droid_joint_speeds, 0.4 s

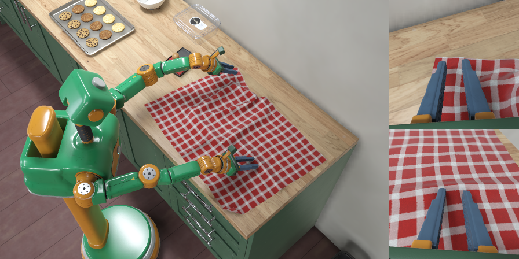R joints 85 -18 -78 8 -102 27 -2, 639 64 925, 77 38 -51, 45 -89 0, 24. L joints 81 58 -60 54 -129 58 27, 545 501 958, 66 40 -64, 52 -85 0, 22. Torso joints 714. Camera 519 -808 2439, -6 55 -83, 100 8 -2

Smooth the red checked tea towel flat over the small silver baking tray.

[0.00, 0.00, 0.01, -0.01, 0.01, 0.00, -0.01, 0.70, -0.21, 0.04, 0.01, -0.14, 0.13, -0.31, -0.14, 0.76, 0.000]
